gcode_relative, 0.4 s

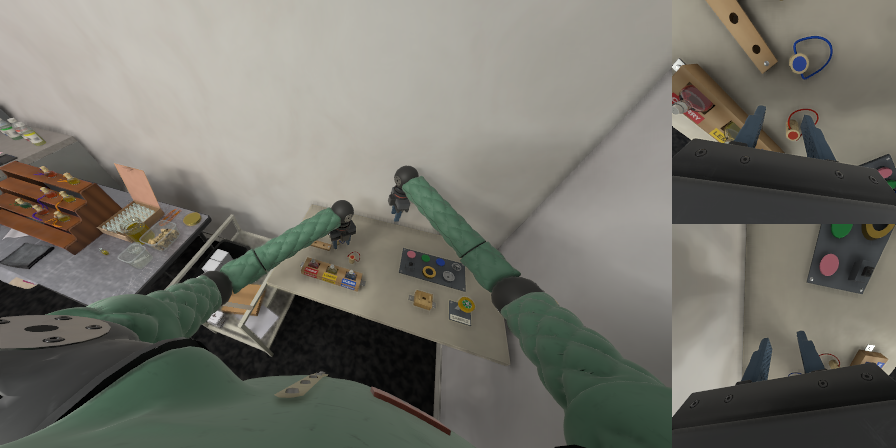R 864 -88 171, 0 0 -100, -95 -31 0, 36. L 718 125 85, -1 0 -100, 58 -82 0, 50. Base. Camera 141 18 905, 63 15 -76, 22 -98 0

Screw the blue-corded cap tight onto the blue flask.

T2 G91 G1 X47.7 Y28.1 Z-7.6 A-0.1 B-0.2 C15.1 S50.4
